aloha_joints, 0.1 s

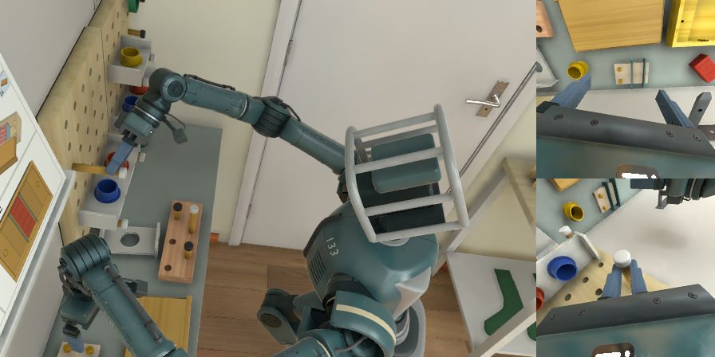R joints 101 7 -65 52 104 -72 42, 604 76 374, 23 73 -64, -19 68 71, 15. L joints 114 50 -101 80 104 -101 29, 510 328 244, 0 0 -100, 0 100 0, 110. Torso joints 250. Base. Camera 228 693 1133, 6 -69 -72, -94 -28 18
[1.997, 0.879, -1.755, 1.393, 1.811, -1.763, 0.512, 1.00, 1.762, 0.127, -1.136, 0.901, 1.816, -1.257, 0.727, 0.14, 0.250, 0.000, 0.000, 0.000]

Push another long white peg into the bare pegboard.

[1.995, 0.878, -1.755, 1.388, 1.811, -1.762, 0.509, 1.00, 1.766, 0.090, -1.132, 0.822, 1.812, -1.253, 0.681, 0.00, 0.250, 0.000, 0.000, 0.000]
